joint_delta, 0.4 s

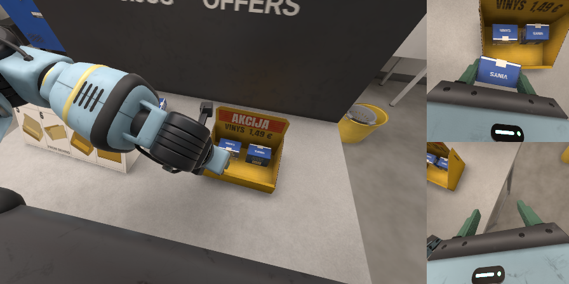R joints 145 107 -104 136 -87 68 0, 385 -396 1002, 51 29 -81, 50 -87 1, 80. L joints 124 30 -105 132 -123 77 91, 431 69 910, 46 -13 -88, -29 -96 -1, 70. Torso joints 401. Base. Head 12 52. Camera 189 15 1299, 60 13 -79, 21 -98 0

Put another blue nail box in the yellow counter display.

R501500500501500501501500 L490399524421525584630490 B500500500
